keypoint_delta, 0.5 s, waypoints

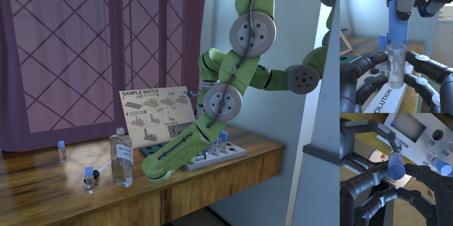R 148 278 856, -1 100 0, 44 0 90, 17, tips 18 -17 146, 18 17 147, -18 6 142, -18 -5 142. L 126 357 859, 65 0 76, 76 0 -65, 20, tips 18 18 146, 18 -18 146, -18 -18 146, -18 18 146. Base. Camera 1206, 0 25 97, 100 -1 0

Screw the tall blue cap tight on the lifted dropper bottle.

R500500500506501513494501487t500503499i500494499m500498499r500502499 L500500500488500509510500490t500486495i500522491m500521491r500479491 B500500500
